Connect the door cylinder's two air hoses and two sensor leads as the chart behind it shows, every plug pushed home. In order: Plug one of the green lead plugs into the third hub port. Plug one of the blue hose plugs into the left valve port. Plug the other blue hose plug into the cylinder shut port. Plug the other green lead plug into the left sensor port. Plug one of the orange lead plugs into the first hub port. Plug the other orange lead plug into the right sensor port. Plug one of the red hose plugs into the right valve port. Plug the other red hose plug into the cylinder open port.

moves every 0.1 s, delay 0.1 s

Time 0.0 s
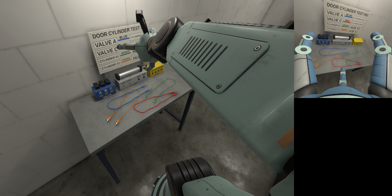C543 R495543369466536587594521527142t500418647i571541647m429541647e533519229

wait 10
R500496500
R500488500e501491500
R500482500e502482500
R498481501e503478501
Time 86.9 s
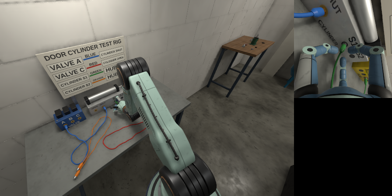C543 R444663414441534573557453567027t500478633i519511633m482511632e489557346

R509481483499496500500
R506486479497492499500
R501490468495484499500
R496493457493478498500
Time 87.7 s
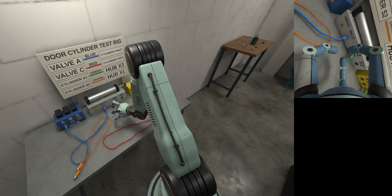C543 R444653384419545538521461590027t500478633i518511633m481511633e499540338

R480502449496470495500
R480504450498470495500
R479504451499470495500
R479505454500470494500
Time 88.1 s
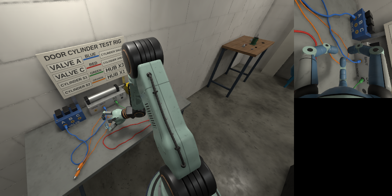C543 R435654361415552500479466592027t500478633i518511633m481511633e497538335

R480505456502470494500
R481505458504470494500
R481505459505470494500
R482505462506471495500
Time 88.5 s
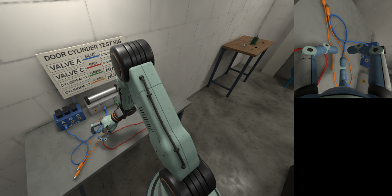C543 R427656340428560466439467572027t500478633i518511633m481511633e490538330

R484505464507472495500
R485505465508472495500
R486505467509473495500
R487505469510473495500
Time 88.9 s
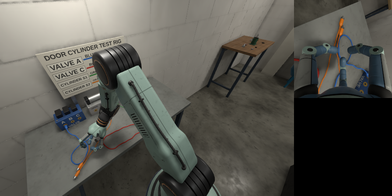C543 R420659323452570447413467535027t500478633i518511633m481511633e480539324

R488505472510474496500
R490505475509477497500
R492504479506484498500
R494503484503492499500
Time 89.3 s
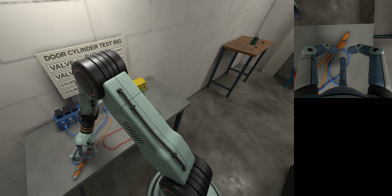C543 R416661310478581445405470495027t500478633i518511633m481511633e472540315

R497501491501497500500
R499500497500499500500
R500500500
hold
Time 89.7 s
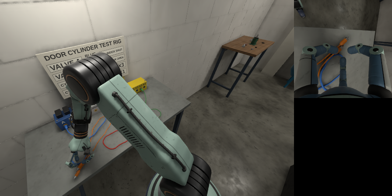C543 R414662305483582446405472486027t500478633i518511633m481511633e470541312

hold
R499502495
R497505490
R495509483499499500500
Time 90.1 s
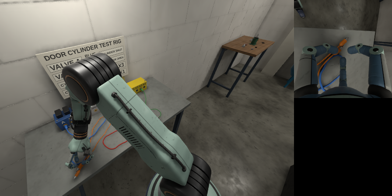C543 R414663304483582446405472486027t500478633i518511633m481511633e469541312

R493512478
R493513476500499500500
R494513477
R495513484
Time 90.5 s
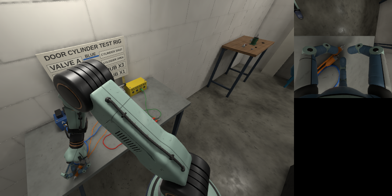C543 R411668295484582445405472485027t500478633i518511633m481511633e465543309

R498512492
R499509498
R500507501
R501504505
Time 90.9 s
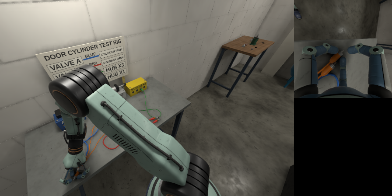C543 R410673291484582445405472485027t500478633i518511633m481511633e462546308

R502501508
R502500507
R502500505
hold
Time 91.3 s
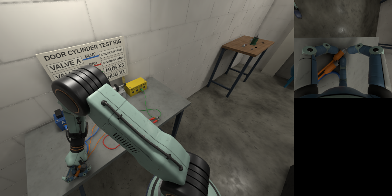C543 R411673294484582445405472485027t500478633i518511633m482511632e462547309

hold
hold
hold
hold
R500501500
hold
R500502500
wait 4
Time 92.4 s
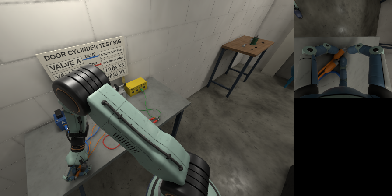C543 R411673295484582445405472485027t500479632i518511633m482511632e462547310

R501502500t500506500i496498500m504497500
hold
Ri496497500
R500501499t500504500i496497500m504497500
Rt500503500i496497500m504497500
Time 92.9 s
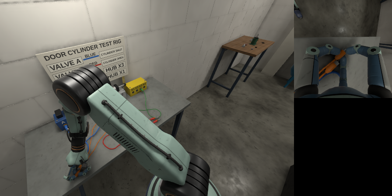C543 R412674295484582445405472485017t500484632i515508633m486509632e462547310

Rt500499500i499500499m500499500
R500500500t500501498i496499497m502498497
R500499500t500502497i495499496m503497496
R500495500t500504497i495497497m504497497
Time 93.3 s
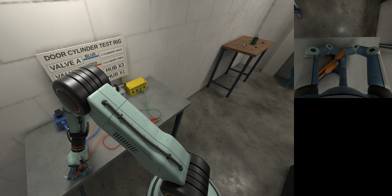C543 R412674294484582445405472485014t500484632i512507631m487508632e462547310

R500490500t500502499i499499500m502498499
R500486500t500503499m503497499
R500485500i500500501m503497498
R500488500i499499500m504496497
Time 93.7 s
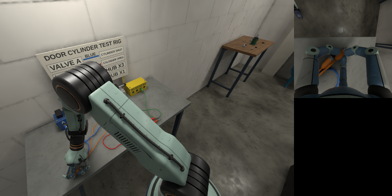C543 R412669295484582445405471485012t500485632i510506630m488508632e464545309

R500492500499499500500t500504498
hold
R500499500
hold
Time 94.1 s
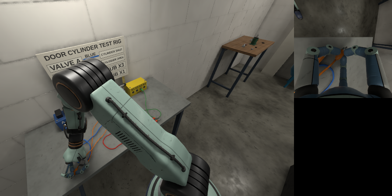C543 R412666295484582444405471485011t500485632i510505630m488508632e466542308

hold
hold
R500500501500501500500m504495497
R502497505500504500500
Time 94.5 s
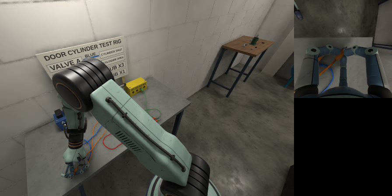C543 R412666295484582444405471485011t500485632i510505630m488508632e466542308

R506492511499508501500
R512486521499515501500
R516482531499521501500
R520481538498524501500m503494497
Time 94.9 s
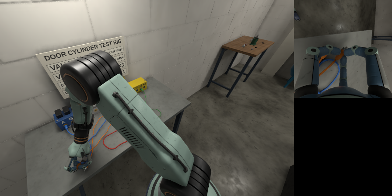C543 R415661302474581447405470502011t500485632i510505630m488508632e471539310

R522483541498525500500
R524485543499526500500
R525487543499526500500t500505497i499499500m504494496
R525489543500525501500i498499499m505493495
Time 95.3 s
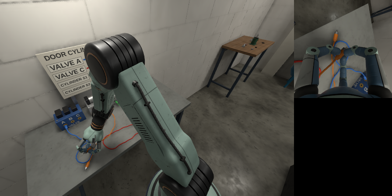C543 R424654320454579459413470538011t500485632i509505630m487508632e484531314

R525491544500524501500t500506497i497498499
R525493544500523500500t500506496
R525494544501522500500i498499499m506492495
R525495544501522501500
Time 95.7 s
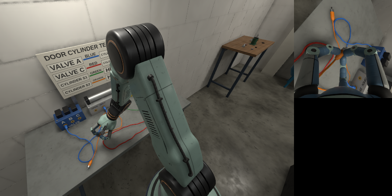C543 R435650341442578478433469567010t500485633i508504630m487508632e495526317

R526496544501522501500
R525497545501521501500
R525498545501520501500i500499500
R524499544501520501500
